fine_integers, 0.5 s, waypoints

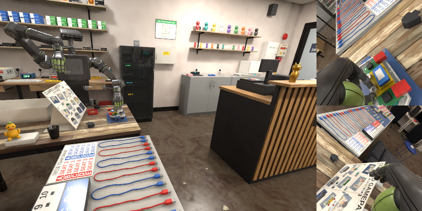R 424 -43 1107, 0 0 -100, 100 0 0, 96, tips 15 -12 123, 21 106 124, 4 106 125, -13 107 122, -28 104 102. L 563 313 804, -1 1 -100, -100 10 1, 0, tips 14 -37 123, 16 -59 124, 6 -44 68, -10 -40 60, -21 -40 54. Base. Camera 1747 136 1244, -86 40 -32, 41 91 4
42365,-4336,110670,22207,22203,-38,9600,1495,-1202,12307,2111,10564,12424,395,10632,12533,-1254,10667,12163,-2815,10435,10223,56310,31265,80408,-21118,23257,244,0,1354,-3698,12306,1610,-5929,12386,646,-4372,6766,-952,-4048,5961,-2098,-4014,5431,0,0,0

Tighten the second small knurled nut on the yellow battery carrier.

42453,-4431,110629,22218,22212,-26,9600,1492,-1200,12307,2112,10562,12425,393,10631,12533,-1256,10666,12164,-2816,10434,10224,56686,31112,80464,-11744,29076,52,0,1454,-3681,12293,1633,-5947,12396,651,-4378,6643,-954,-4094,5787,-2122,-4020,5373,-15,-23,-2
